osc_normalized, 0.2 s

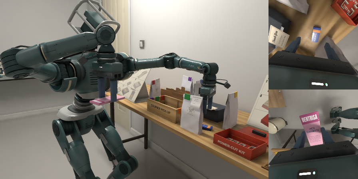R 439 -258 254, 0 0 -100, -100 5 0, 53. L 600 278 105, 0 0 -100, 7 -100 0, 83. Base. Camera 948 -711 435, -63 74 -22, 76 65 0

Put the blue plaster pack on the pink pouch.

[0.000, 0.000, 0.000, 0.000, 0.000, 0.000, 0.05, 0.022, 0.008, -0.185, 0.000, 0.002, -0.007, -0.51, 0.000, 0.000, 0.000]
